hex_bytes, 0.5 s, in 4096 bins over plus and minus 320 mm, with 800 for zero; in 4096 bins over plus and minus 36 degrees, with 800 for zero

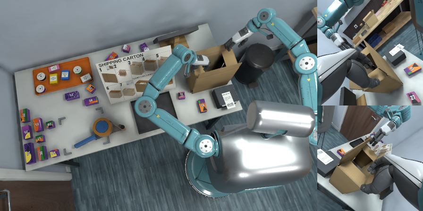R 393 1132 676, 0 100 0, -95 0 -31, 47, tips 15 16 124, 21 78 125, 5 78 125. L 197 1132 545, 0 100 0, -95 0 -31, 47, tips 15 -16 124, 21 -78 125, 4 -79 125. Base. Camera 2226, -1 96 30, 100 1 0

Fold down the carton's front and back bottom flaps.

80780376F80080080081F8008008008008008007F98008007F87FD768800800800802802809800800800800807801800800800800
